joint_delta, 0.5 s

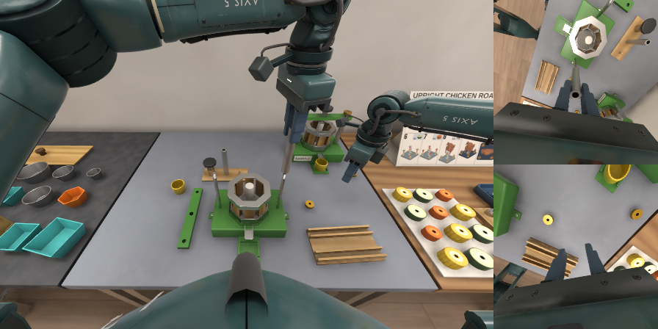R joints 107 56 -115 97 -82 78 -6, 475 -306 149, 0 0 -100, 70 -72 0, 36. L joints 117 -4 -95 71 -62 92 -2, 426 -95 323, 0 -1 -100, 97 25 0, 19. Torso joints 443. Base. Head 0 43. Camera 112 0 527, 73 0 -68, 0 -100 0

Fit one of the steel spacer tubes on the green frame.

L493499494508494493505481 B500500500
